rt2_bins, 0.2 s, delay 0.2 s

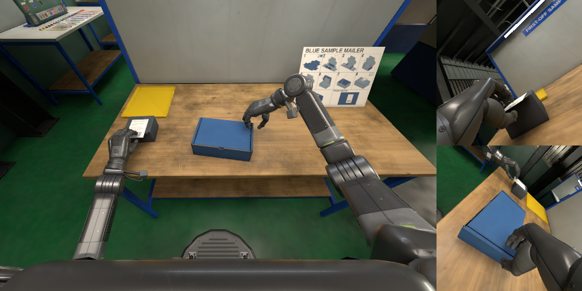R 540 -155 957, 7 -1 -100, 16 99 0, 28, tips 15 26 124, 21 68 125, 4 69 126, -12 69 122, -27 71 109. L 499 358 928, 85 5 -52, -52 -4 -85, 19, tips 15 -29 124, 21 -63 125, 4 -63 125, -12 -63 122, -28 -65 110. Base. Head 0 52. Camera 72 0 1426, 61 0 -79, 0 -100 0

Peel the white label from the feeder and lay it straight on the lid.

0 128 128 128 128 128 128 181 128 128 128 128 128 128 128 128 128 128 128 128 128 128 128 128 128 128 128 128 128 241 128 125 128 128 131 128 128 131 128 128 130 128 128 131 128 128 128 128 128 128
